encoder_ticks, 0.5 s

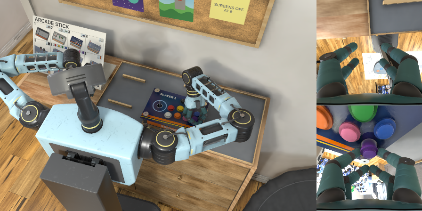R joints 88 62 -95 111 95 -108 109, 362 -306 101, -38 -22 -90, 51 -86 0, 28, tips 18 -22 130, 19 22 131, -19 7 127, -19 -8 127. L joints 112 69 -105 137 -80 88 -33, 334 213 160, 0 0 -100, -17 -98 0, 44, tips 18 30 131, 19 -30 132, -19 -30 131, -19 30 131. Torso joints 807. Base. Camera -392 -354 1227, 57 17 -81, 26 -96 -1
3046,2756,963,3309,3124,820,3291,28,18,-22,130,19,22,131,-19,7,127,-19,-8,127,3327,2834,853,3612,1134,3052,1675,44,18,30,131,19,-30,132,-19,-30,131,-19,30,131,807,0,0,2048

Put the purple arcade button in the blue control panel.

3039,2755,959,3306,3116,828,3288,11,19,-12,128,19,6,126,-19,6,126,-19,-6,126,3327,2834,853,3611,1134,3052,1675,45,18,31,131,19,-31,132,-19,-31,131,-19,31,131,807,0,0,2048
